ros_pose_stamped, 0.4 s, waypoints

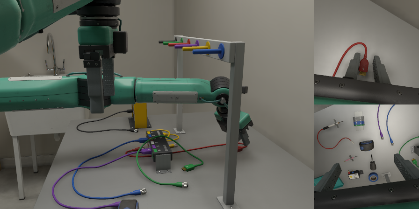R 546 36 281, 0 0 -100, 0 100 0, 110. L 920 409 37, 43 28 -86, 51 -86 -2, 27. Camera 639 -449 400, 0 96 -27, 100 -1 -1
right_pose: {position: {x: 0.5459, y: 0.0364, z: 0.2813}, orientation: {x: 0.000, y: -1.000, z: 0.001, w: 0.001}}
right_gripper: {position: 0.1100}
left_pose: {position: {x: 0.9204, y: 0.4085, z: 0.0372}, orientation: {x: -0.930, y: -0.252, z: -0.256, w: 0.083}}
left_gripper: {position: 0.0270}

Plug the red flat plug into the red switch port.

right_pose: {position: {x: 0.5454, y: 0.0368, z: 0.2815}, orientation: {x: 0.000, y: -1.000, z: 0.001, w: 0.001}}
left_pose: {position: {x: 0.9202, y: 0.4097, z: 0.0164}, orientation: {x: -0.929, y: -0.251, z: -0.258, w: 0.084}}
